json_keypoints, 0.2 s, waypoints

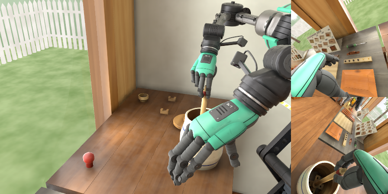R 358 -140 282, -1 0 -100, 58 81 0, 8, tips 16 36 124, 24 57 125, 4 60 124, -10 43 56, -22 42 51. L 539 280 340, 0 0 -100, -100 0 0, 96, tips 15 12 123, 21 -106 124, 4 -106 125, -13 -107 122, -28 -104 102. Base. Camera 710 626 652, -16 -89 -42, -98 18 -1
{"right": {"points": [359.0, -139.9, 401.7, 350.2, -151.2, 281.8, 366.2, -128.7, 281.7], "thumb": [15.7, 35.9, 123.6], "index": [23.7, 57.4, 125.0], "middle": [3.6, 59.6, 124.1], "ring": [-10.4, 42.6, 55.8], "little": [-22.0, 41.7, 50.8]}, "left": {"points": [539.0, 279.7, 459.7, 480.9, 279.6, 339.7, 596.9, 279.7, 339.6], "thumb": [15.1, 12.0, 123.1], "index": [21.1, -105.7, 124.2], "middle": [4.0, -106.2, 125.3], "ring": [-12.5, -106.9, 121.5], "little": [-28.1, -104.4, 102.2]}, "base": [0.0, 0.0, 0.000]}

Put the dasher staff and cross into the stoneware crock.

{"right": {"points": [357.9, -140.2, 397.1, 351.2, -148.5, 277.1, 362.8, -132.2, 277.0], "thumb": [14.8, 51.8, 117.8], "index": [23.0, 54.8, 124.1], "middle": [4.8, 43.3, 115.4], "ring": [-10.2, 42.3, 56.0], "little": [-21.5, 41.5, 51.0]}, "left": {"points": [539.0, 279.8, 459.4, 480.9, 279.7, 339.5, 596.9, 279.8, 339.4]}, "base": [-0.1, 0.4, 0.001]}
